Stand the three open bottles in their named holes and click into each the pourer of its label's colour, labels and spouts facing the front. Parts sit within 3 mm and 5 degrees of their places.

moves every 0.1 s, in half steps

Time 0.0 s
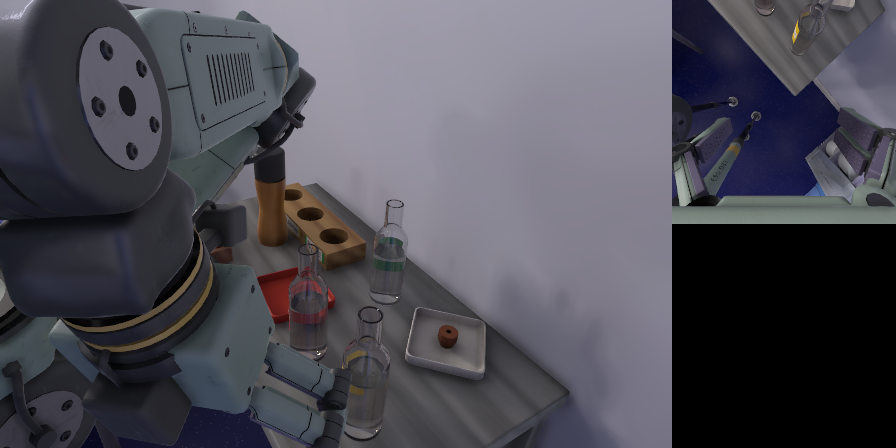C532 R486572295516596522597489478120e481535370

hold
B500503500
B500509500
B500518500
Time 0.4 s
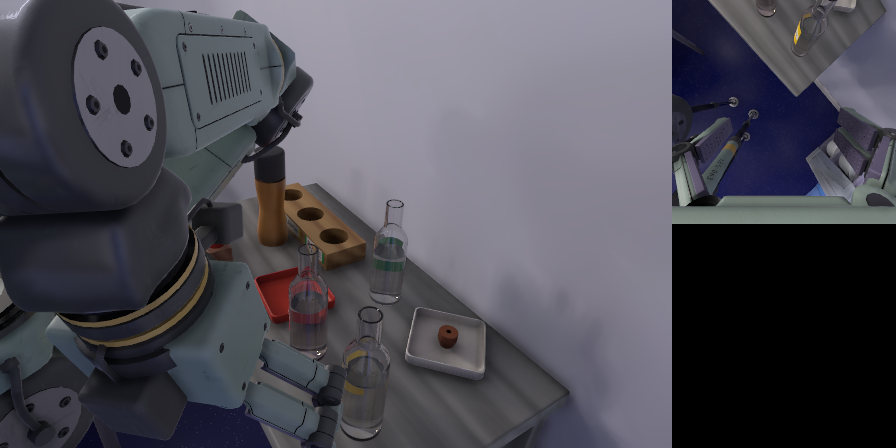C532 R485572297515596522597490478120e480535371

B500527500
B500533500
B500537500
B500538500
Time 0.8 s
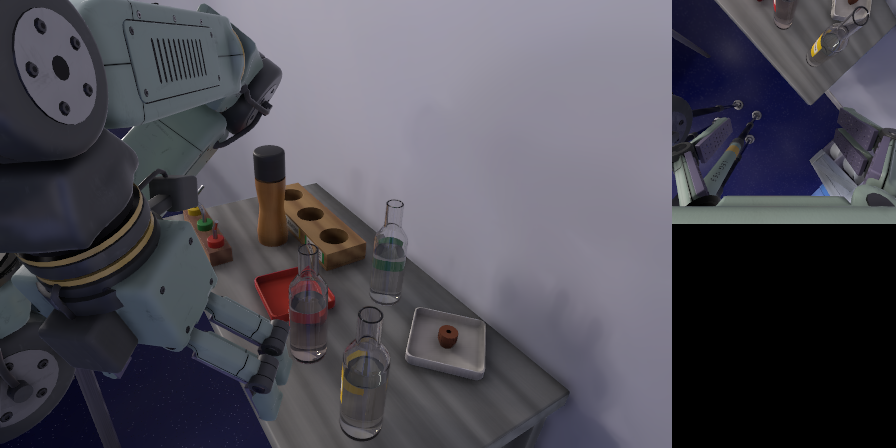C532 R474572307516596522597489478120e471535380

B500535500
B500531500
B500525500
B500516500
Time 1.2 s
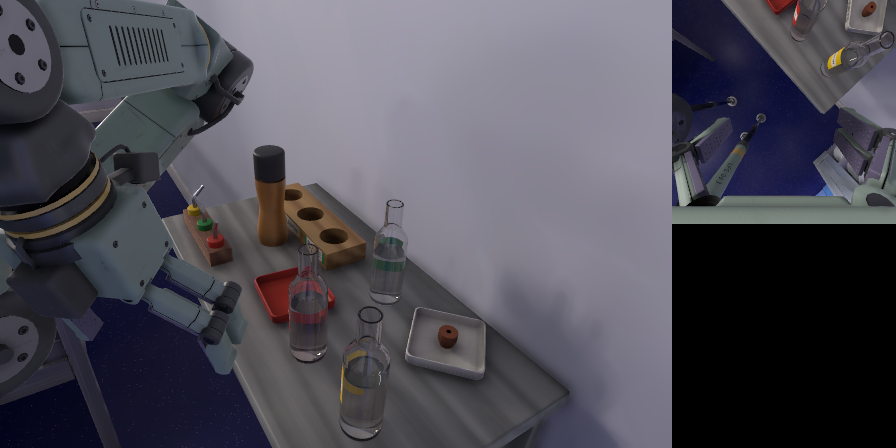C532 R465572316516596522597489478120e461535389

B500507500
hold
hold
hold
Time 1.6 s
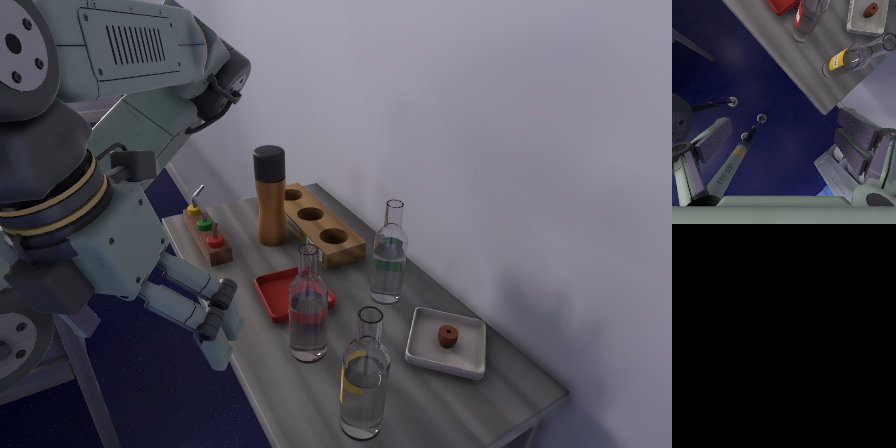C532 R465572316516596522597489478120e460535390

hold
R511498517506504501460
R524496537512506500460e478500514
R538492559521510499460e435478525
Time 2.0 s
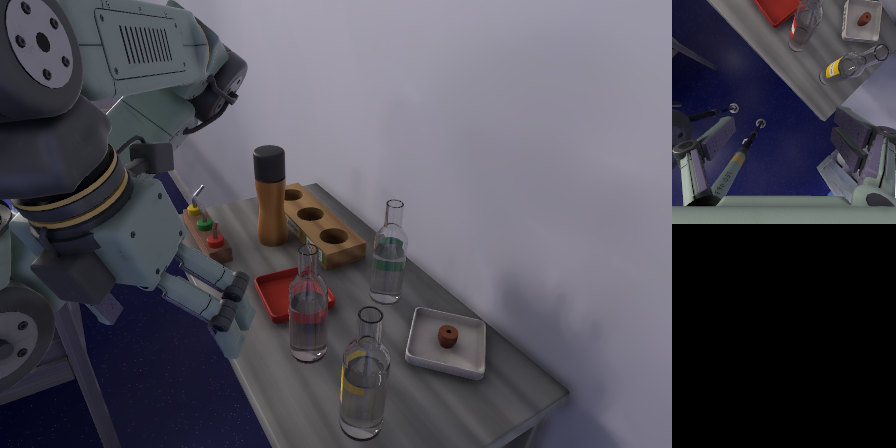C532 R468572321516595527596491474111e458536392

R546486575527514497460e405460526
R554480584531518497460e402460518
R559480588533518495460e413468513
R561482591533518493461e428484513
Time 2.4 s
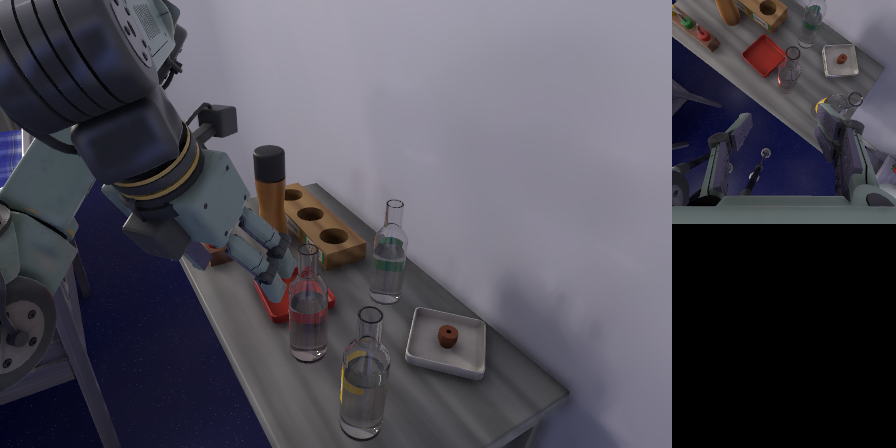C532 R480568339522587544592496461075e440528396

R560486590531518492500e443498515
R551496579528516491500e463510517
R540504562523512492500e479518519
R526508540516510495500e490516514
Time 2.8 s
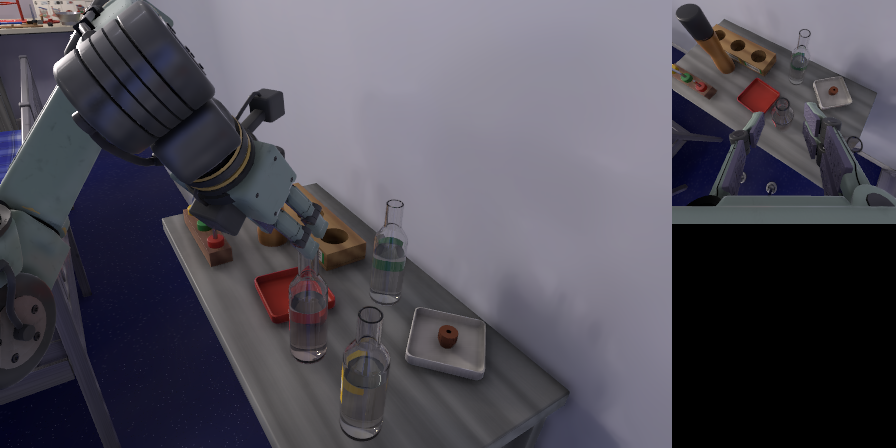C532 R490568354531576557588500452050e431530400

R517508522509506496500
R507504507
hold
R500500500
hold
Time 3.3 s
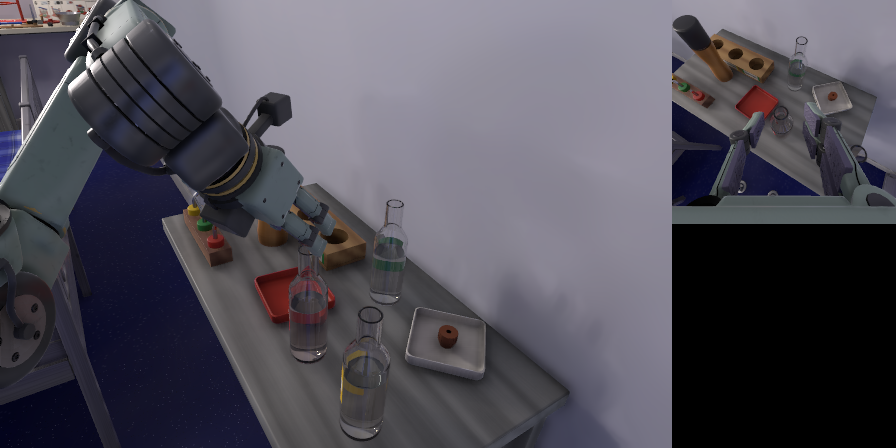C532 R491568356533575558587500450050e431531401

R501506502
R503528512
R505552523
R509566528
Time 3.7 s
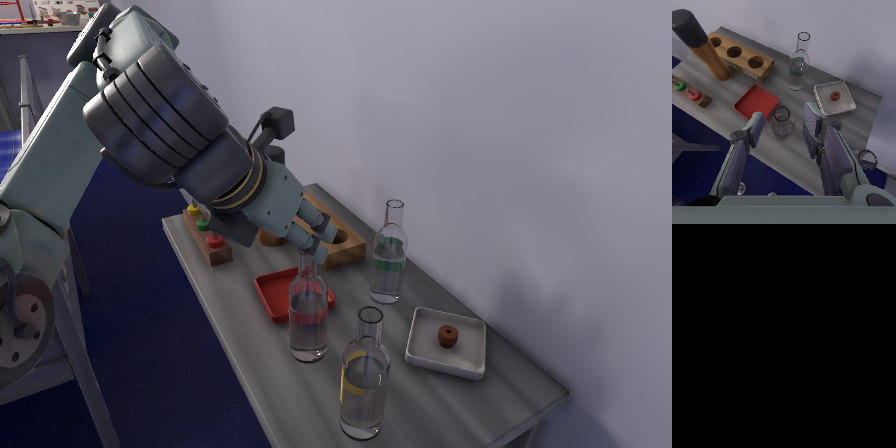C532 R492574358533575558587500451050e430534403

R509564525500500500492
R508548519
R505528511
R502514506
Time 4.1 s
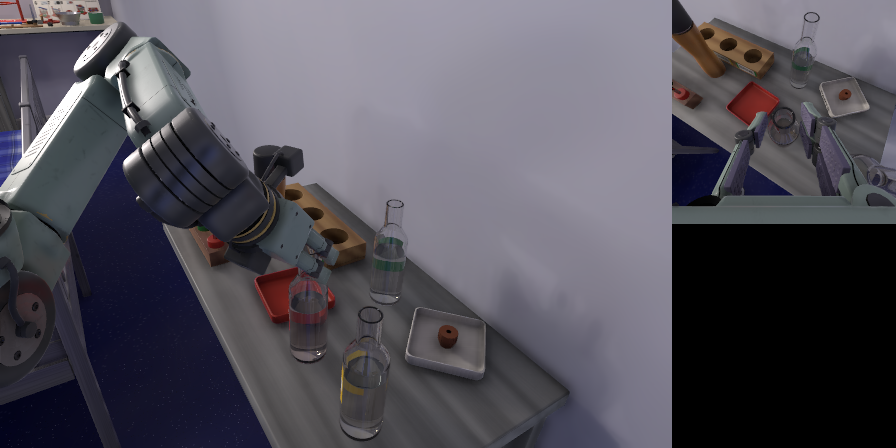C532 R493584362533574558587500451042e429539406

hold
hold
R500498500500502500460
R500500500500502500460
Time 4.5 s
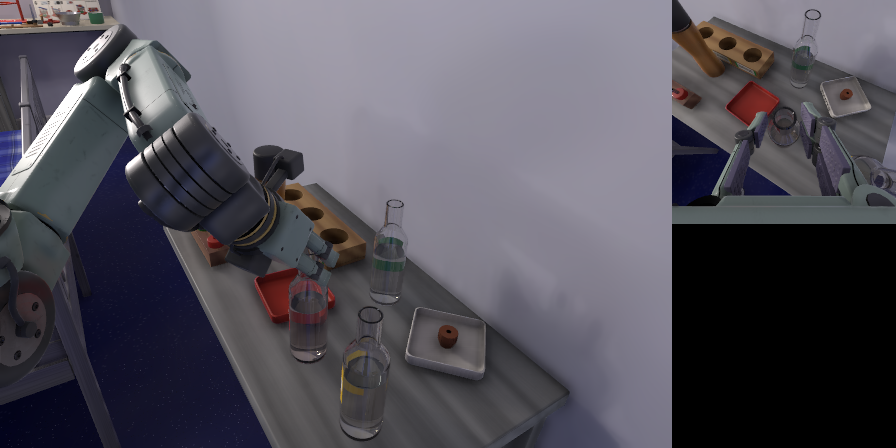C532 R493585363533575558587500450041e429540406

R500500500500500500460
hold
hold
hold
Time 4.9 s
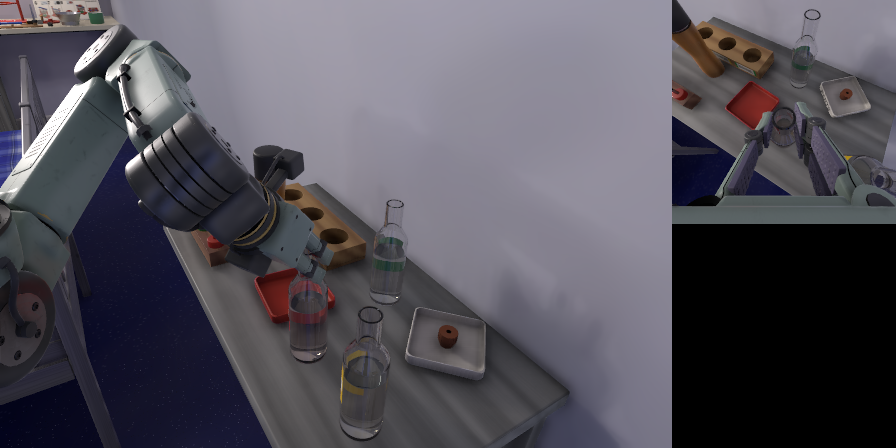C532 R494585363533575558587500450026e429540406

hold
hold
hold
hold
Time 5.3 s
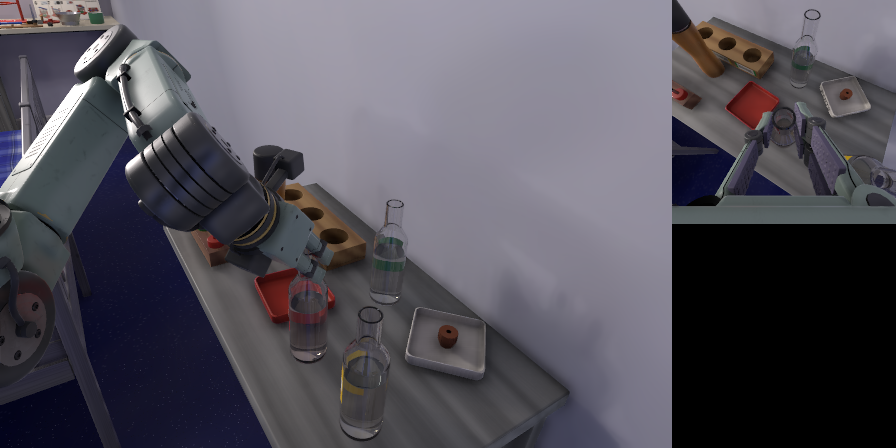C532 R493585363533575558587500450026e429540406

R500482500500498500500
R500466500500494500500
R500456504499490498500e494476487
R500458514502486499500
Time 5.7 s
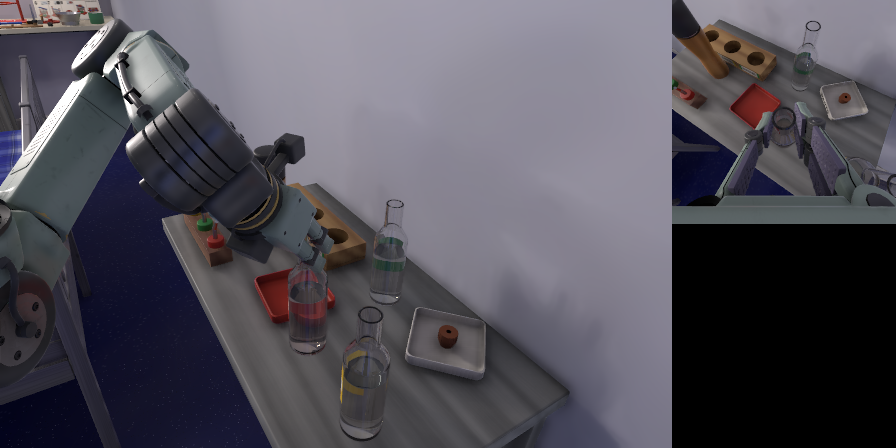C532 R494580363531575559589500454026e429537405

R500462548502480499500
R501468578502474499500
R499476598500468500500
R500480603502468499500
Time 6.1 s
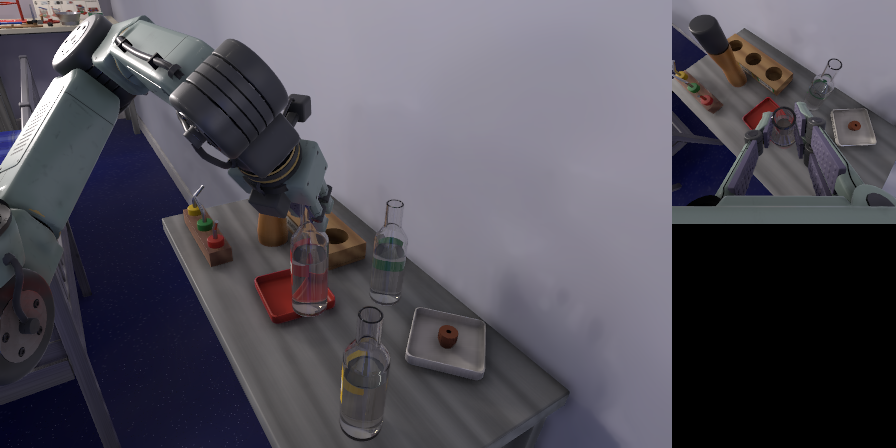C532 R494573377519575563595500470026e422537406

R501482604502468499500e459502503
R502484606502468499500e466496498
R503486603502468499500e477496498
R502486606502466499500e487496499
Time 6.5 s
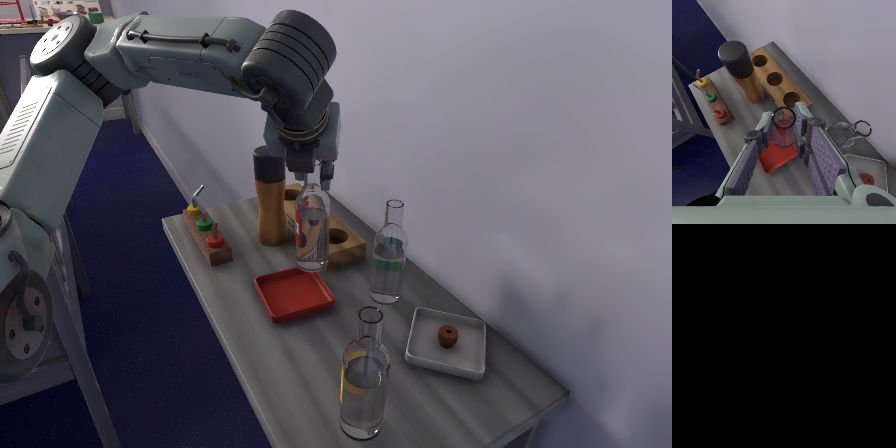C532 R494570400504575566600500494026e416537406

R503486603502468499500e496498500
R504486602502470499500e504498500
R505488604502470499500e512500500
R504490605502468499500e516500499
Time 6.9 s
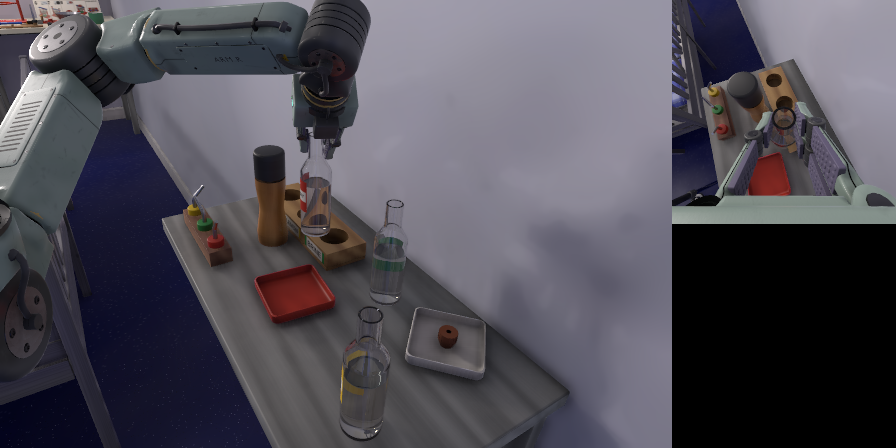C532 R495568422488575565598500517026e416537406

R497492602502468499500e517502501
R488494603502468499500e517504501
R477500601502470499500e509508503
R467506596503470501500e506510506
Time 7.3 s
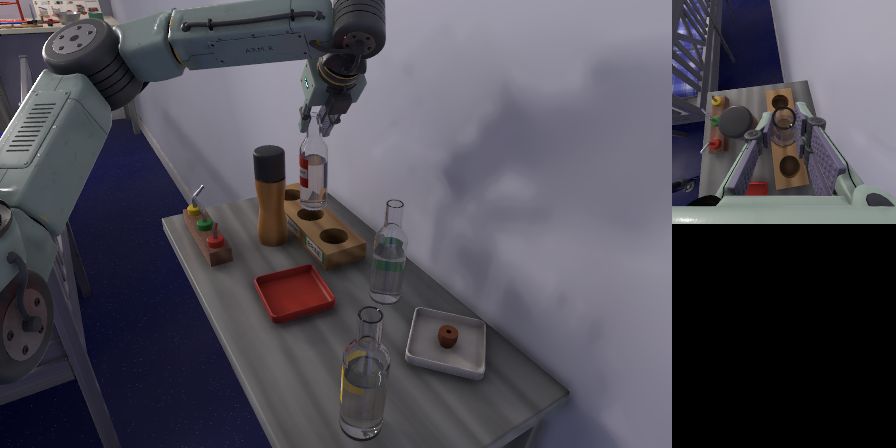C532 R492567444473575561592500540026e420538407

R454512591503470501500e500512507
R447516584502470499500e495514508
R452516569502474499500e497514507
R466514551502480499500e502512506
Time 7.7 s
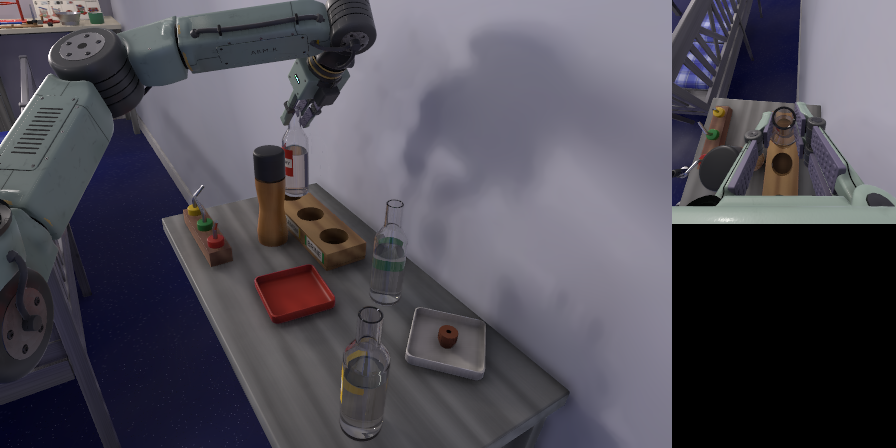C532 R482571461461575554581500559026e419541408

R483512533501488502500e505510504
R494510520501494502500e507508503
R501506509e506504501
R501500502
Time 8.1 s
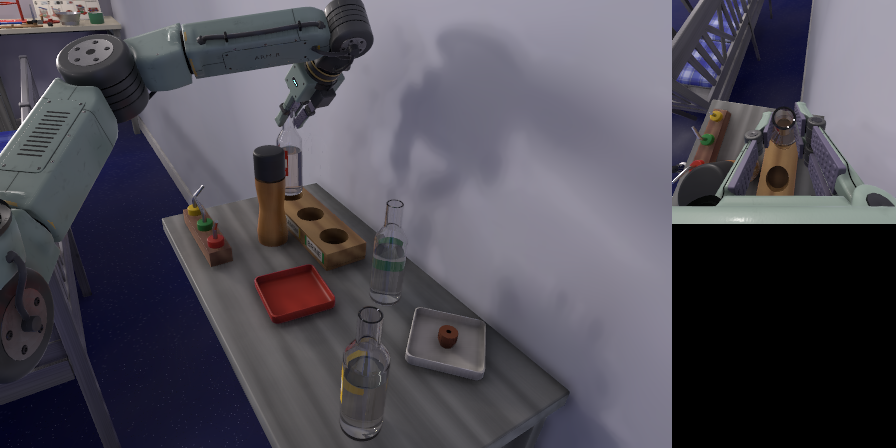C532 R480573467457574552577500564026e420543409

hold
hold
hold
hold
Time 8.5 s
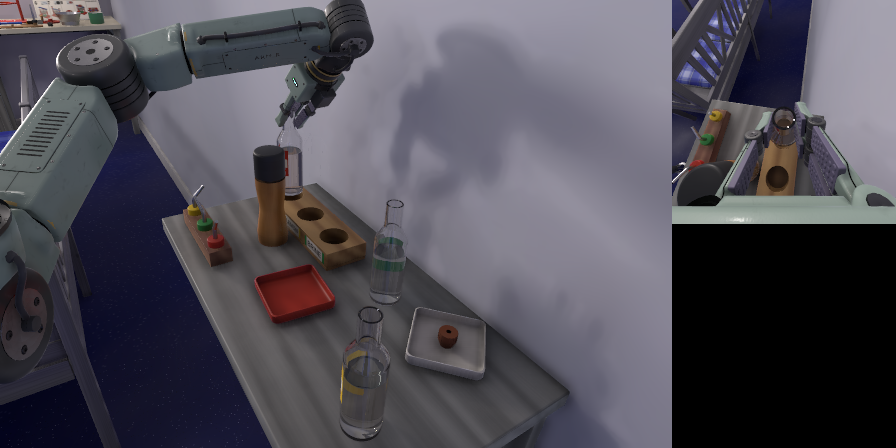C532 R480573467457574552577500564026e420543409

R500506500
R501516497
R499528498
R500530500
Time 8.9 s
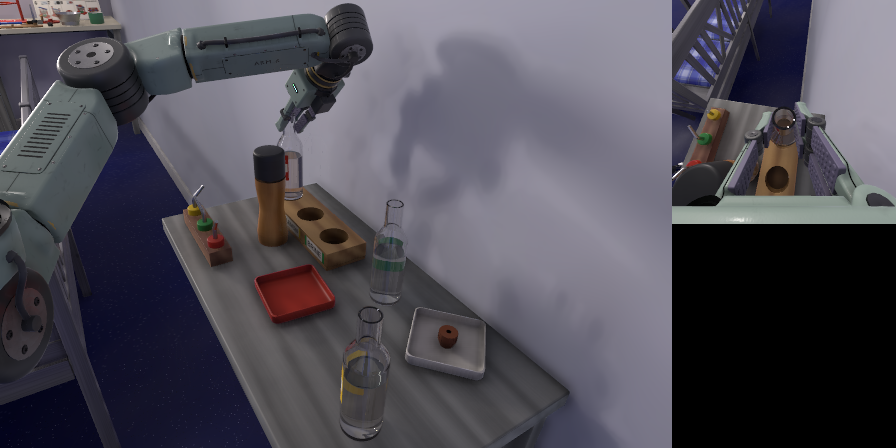C532 R480576466457574552577500564026e420545410

R500532500
R502526499
R502520499
R502512499
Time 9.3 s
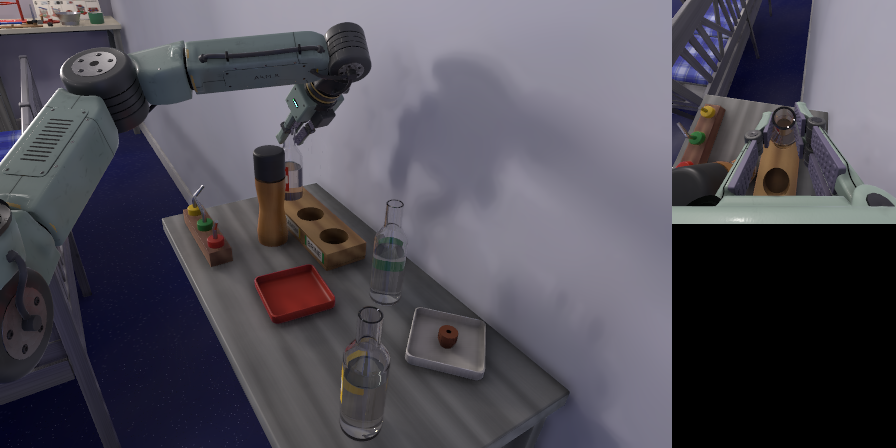C532 R480583467457574552577500564026e419548411

hold
hold
R499500498500500500520
hold
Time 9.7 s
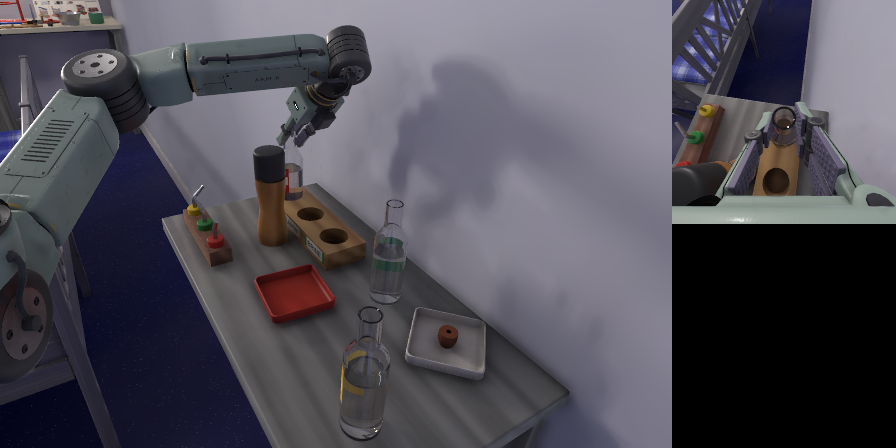C532 R480583466457574552577500564026e419548411

hold
hold
hold
hold
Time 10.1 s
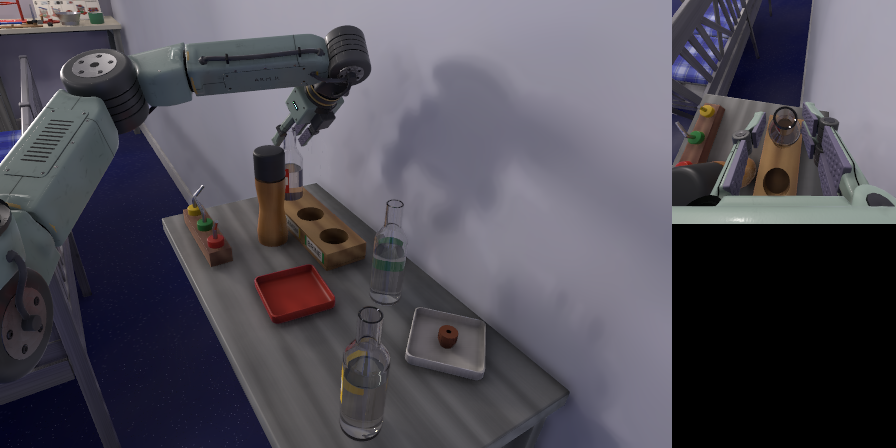C532 R480583466457574552577500564046e419548411

hold
hold
R504482495500500500504
R511464488499500498500e511478491
R516452477494500494500e513472487
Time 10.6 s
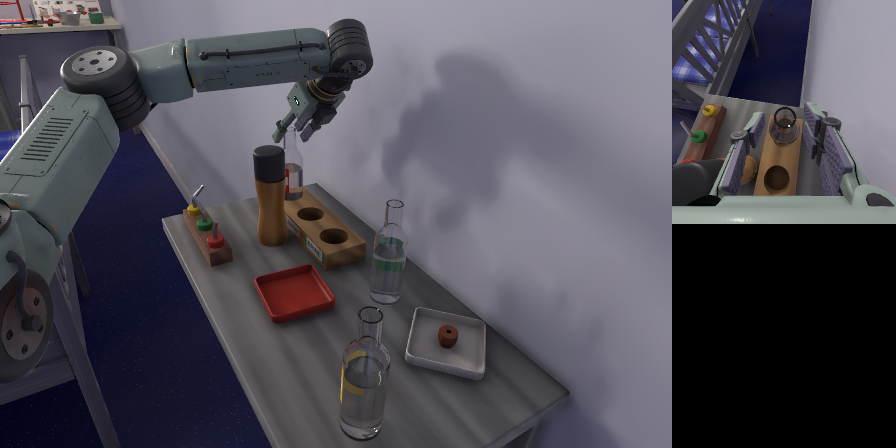C532 R481580465458574552577500564050e420546410

R517452467489498490500e510472486
R520456442481498486500e501464483
R524464415476500482500e491458479
R524476401474500479500e484464482
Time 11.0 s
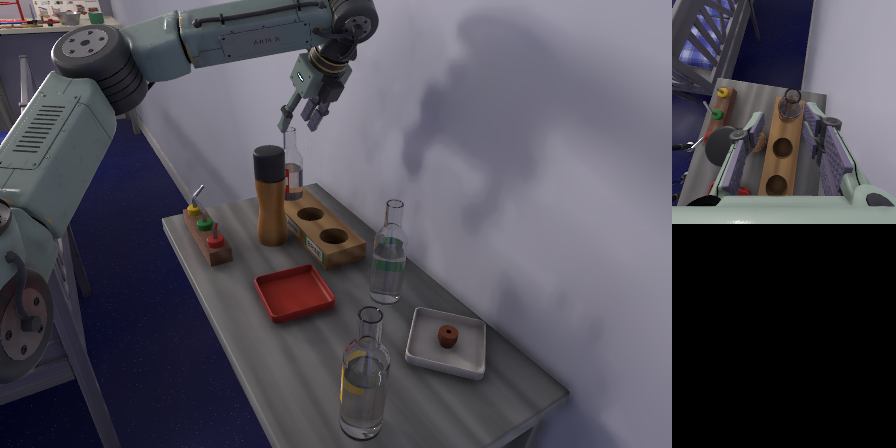C532 R485570453465584542577500564050e421539407

R522484398474498479500e482476488
R521490393473498477500e480488494
R521494393473498477500e479502501
R520496394471498478500e483510506
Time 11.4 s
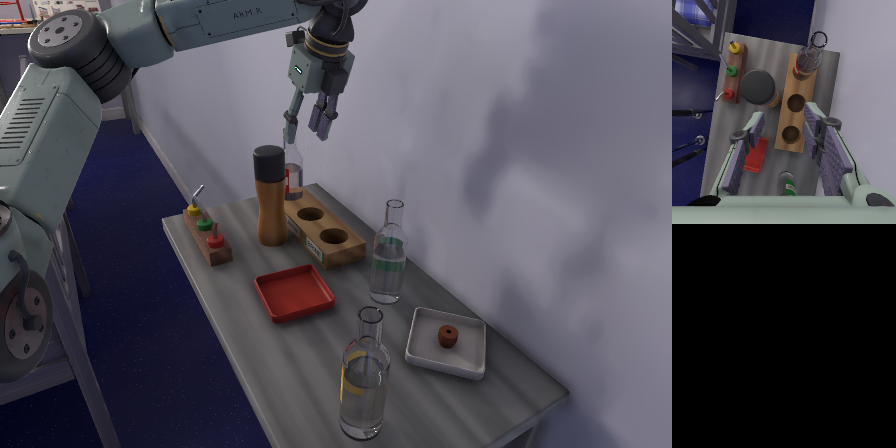C532 R490568431480594526576499564050e416536405

R520498392471498478500e484514508
R519502393473498480500e482518509
R519504393471498478500e483522511
R519504390471498478500e484524513
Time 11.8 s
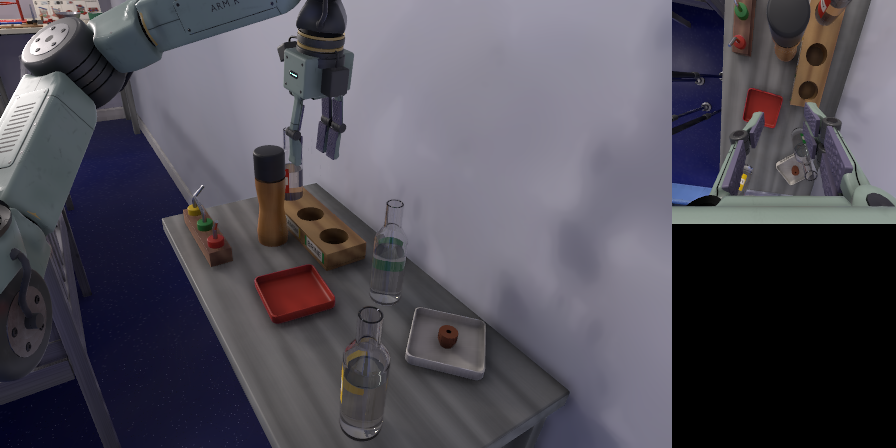C532 R494568408495600507576500565050e412539407

R520504392473498477500e484526513
R521504393473500477500e487528513
R520506392471500478500e490532514
R520506392471498478500e491534515
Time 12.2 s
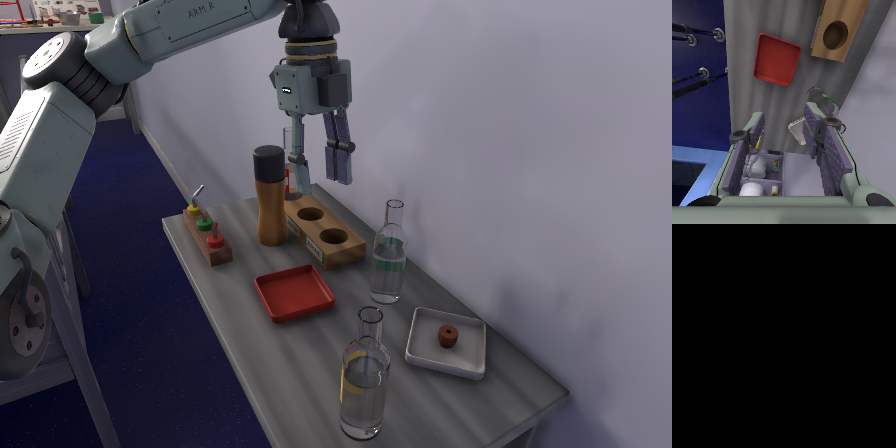C532 R498568386511599488576499566050e410544409

R521506393473498477500e493534514
R521506393473498477500e495536515
R520508392470500476500e500540514
R521506393470500476500e503542515
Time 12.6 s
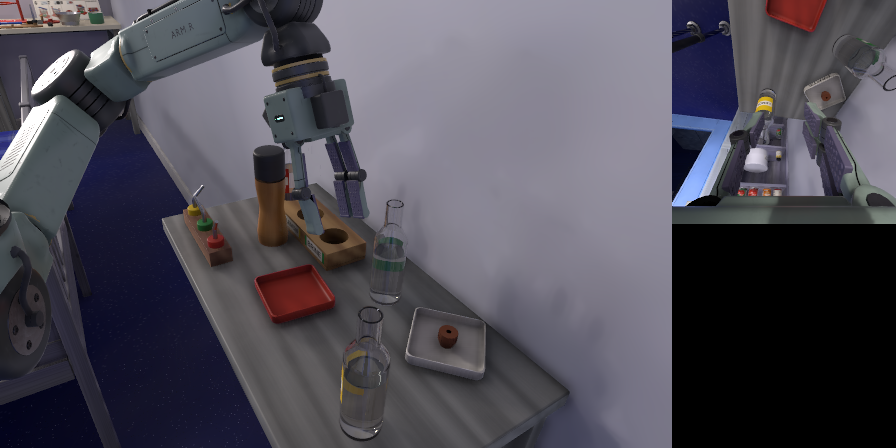C532 R502569363527592471575500566050e409550412

R521508396473500477500e506540513
R520508406477498479500e509534511
R514506426480498484500e508530509
R509506451485500488500e504524507
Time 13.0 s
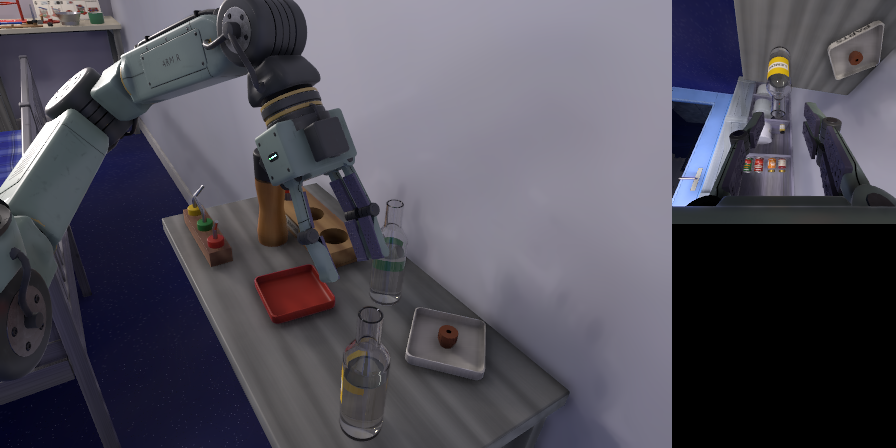C532 R506571344539582457574500567050e411556414

R506508472
R504506488495500496500
hold
hold
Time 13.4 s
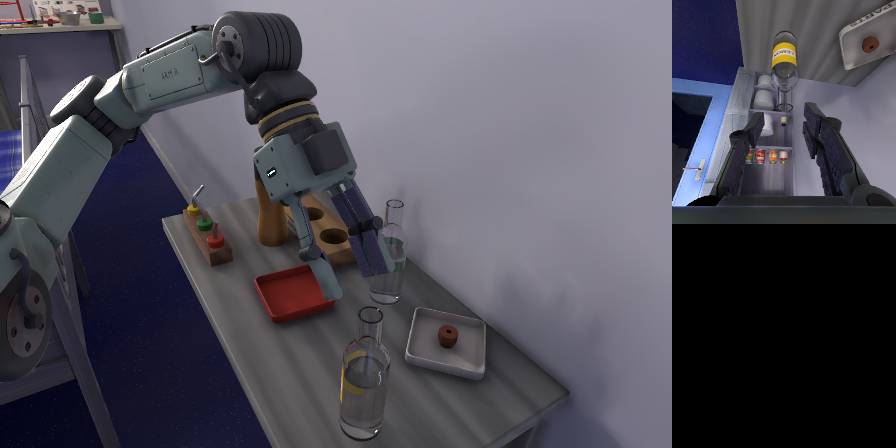C532 R507572340542578454574500567050e411559414

hold
R507522493
R516544485
R520556480e516508502
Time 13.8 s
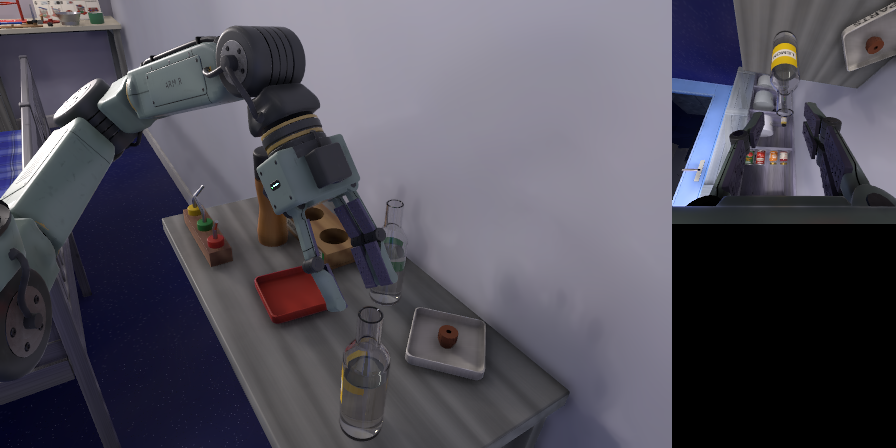C532 R508576339542578453574500567050e413560415

R519554481502500499492
R512540485
R508524490500500500500
R504512495
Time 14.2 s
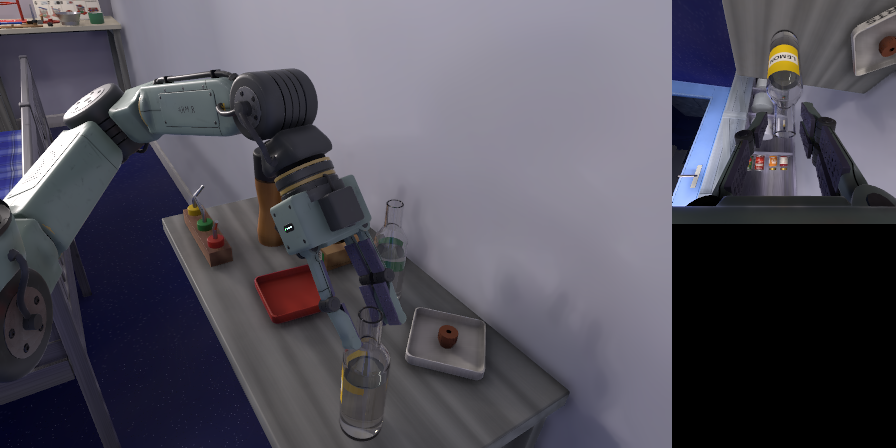C532 R511585335542578454574500567042e415562415

hold
hold
R500500500500500500460
R500500500500500500460
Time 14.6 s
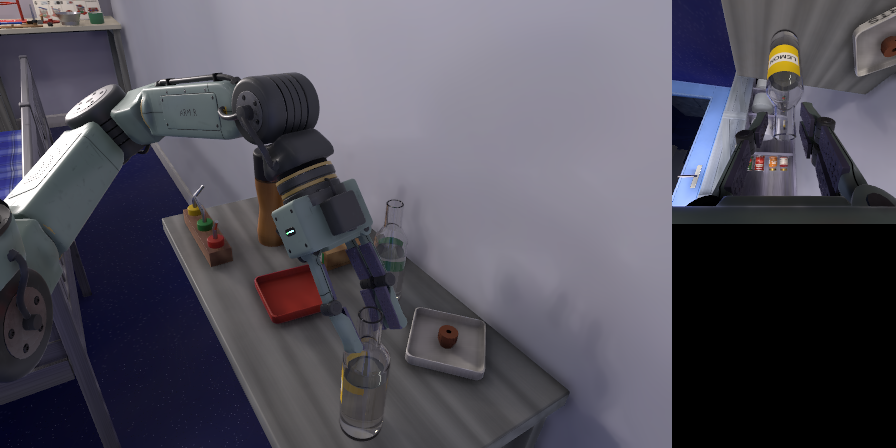C532 R511585335541578454574500567038e416562415

R500500500500500500460
hold
hold
hold
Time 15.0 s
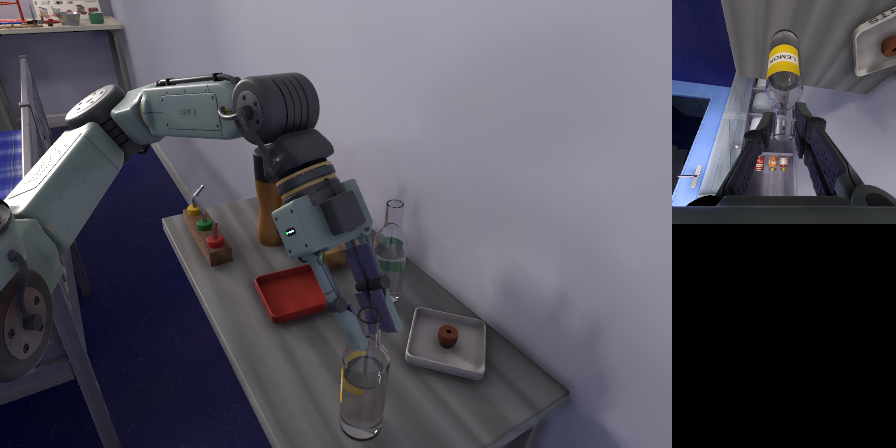C532 R511585335541578454574500567026e416562415

hold
hold
hold
hold
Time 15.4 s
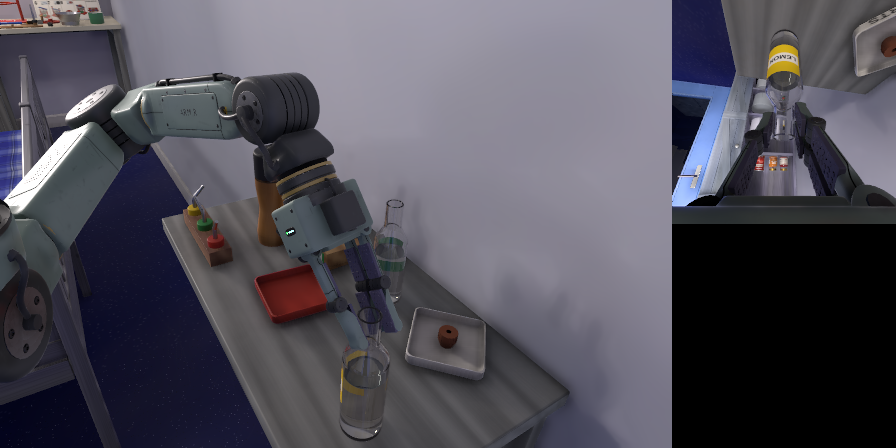C532 R511585335541578454574500567026e416562415

R500482500500496500500
R499464503500494500500
R498456508500490500500e488470493
R497460521500488500500
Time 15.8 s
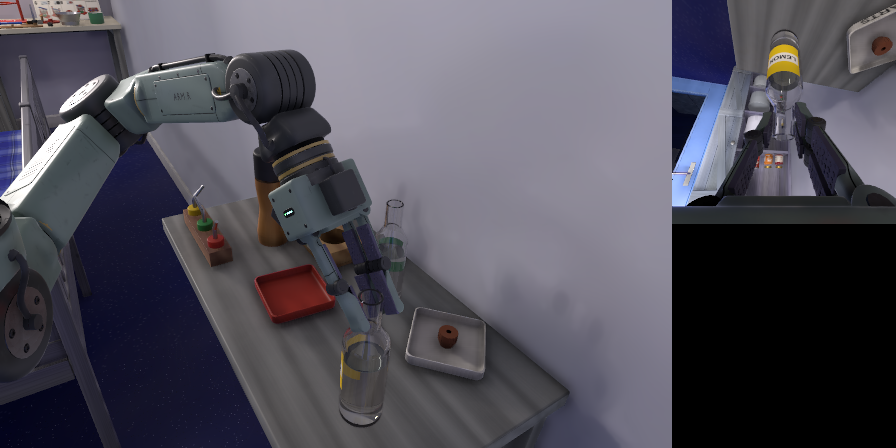C532 R511579336543579456571501571026e415558414

R493468555499480498500
R488474589499472498500e430502495
R483480606500468500500e419504493
R481484607500468500500e424504490
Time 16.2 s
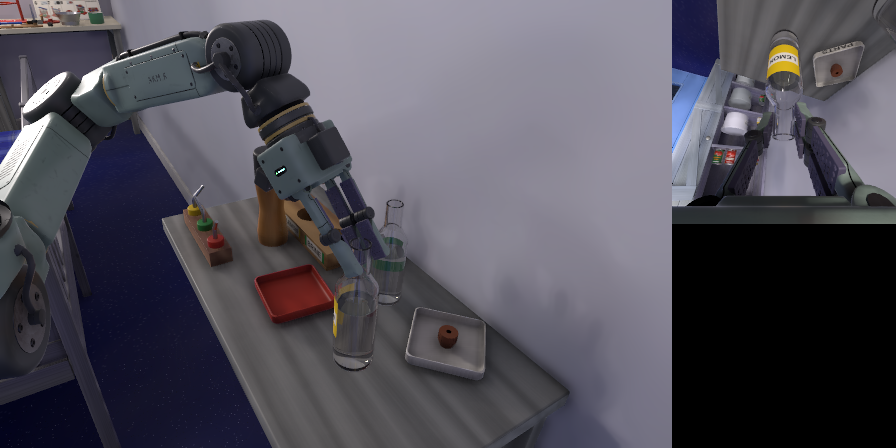C532 R508574355551578465555501583026e403557413

R482486609502468499500e430504488
R484488611502468499500e441502486
R484490608500468500500e445502485
R484490608500466500500e452502485
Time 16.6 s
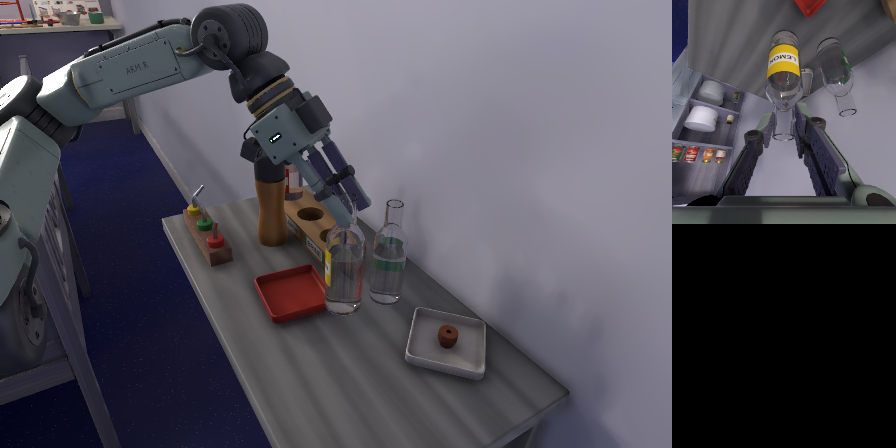C532 R505572378558578478534500594026e389558411

R484490611500466500500e457498485
R482490609500466500500e464494485
R484490608500468500500e469490485
R486490607500468500500e477488486
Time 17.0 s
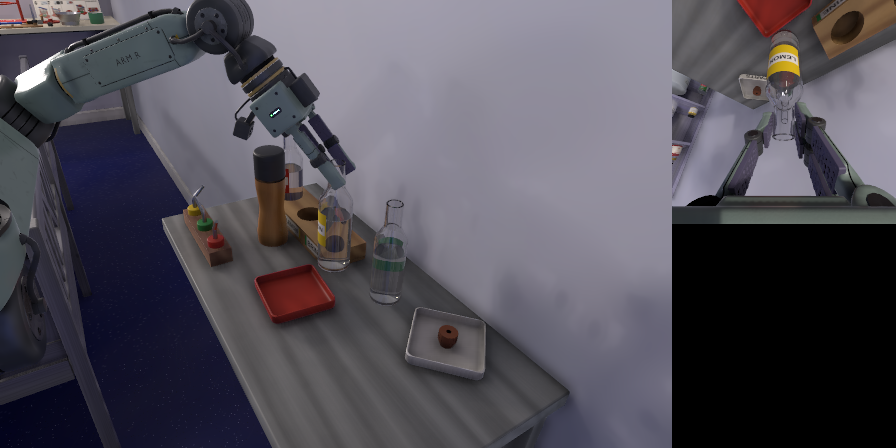C532 R502570401562578493511501599026e381558408

R486490611502466499500e482486488
R485492610502466499500e489486490
R488492610500468500500e497488495
R487494609500468500500e500486496
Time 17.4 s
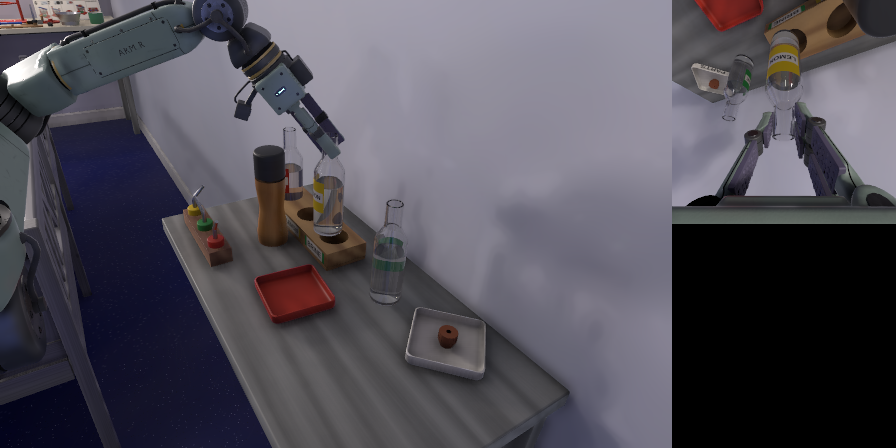C532 R499569424561579507487501599026e379555406

R475502602500468500500e490490492
R462510596502468499500e482496490
R460512578502472499500e479500490
R468514557500480500500
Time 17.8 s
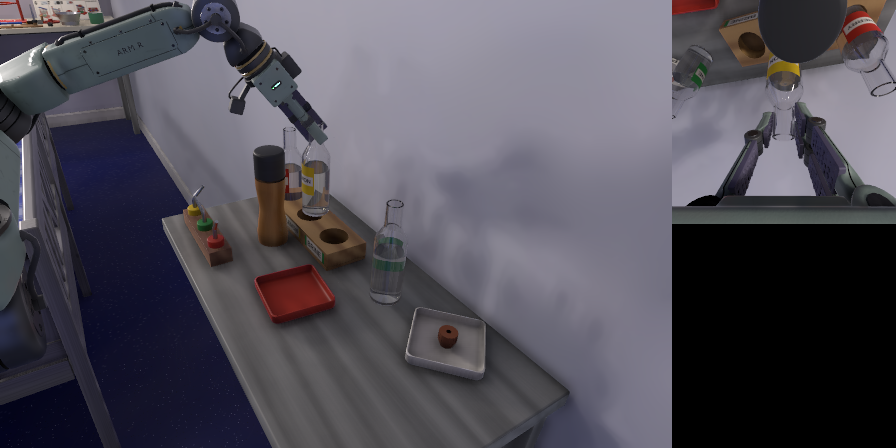C532 R492571443559578520467500594026e376555404

R481512536500488500500
R491510523501492502500
R498506508
R501500502500500500500
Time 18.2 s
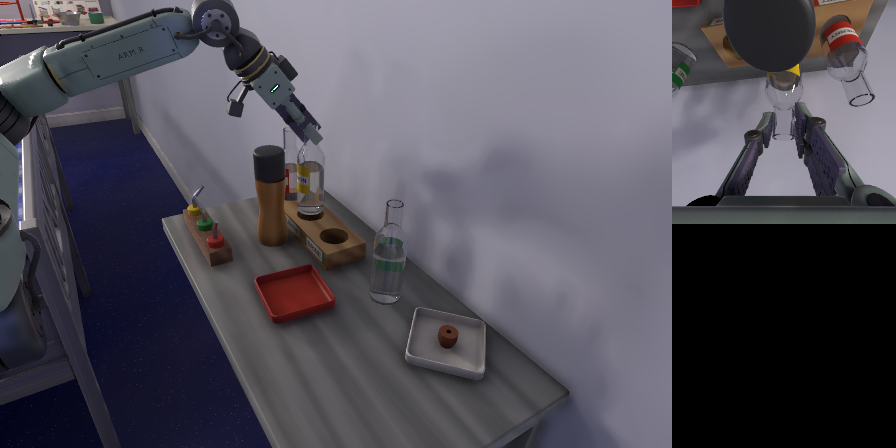C532 R491574447557579524462500593026e375555404

hold
hold
hold
hold
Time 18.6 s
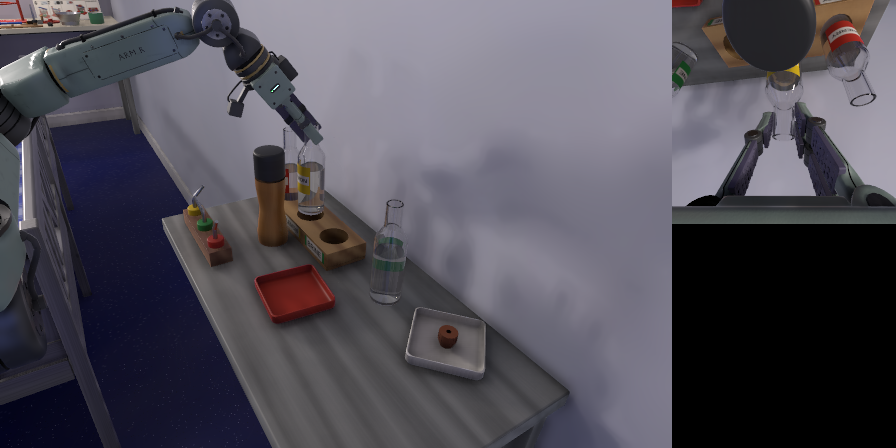C532 R491574447557579523463500593026e375556404

R499496498
hold
hold
hold
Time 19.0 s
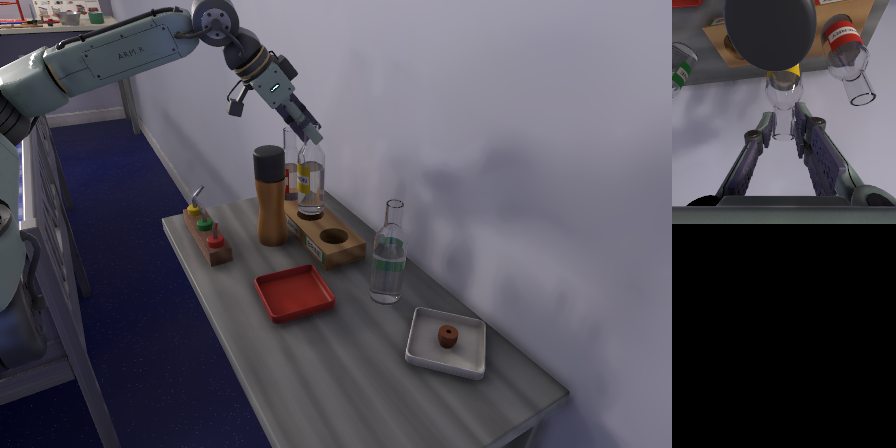C532 R491573447557579523463500593026e375555404

R499506498
R499516498
R500528500
R500532500e493512500
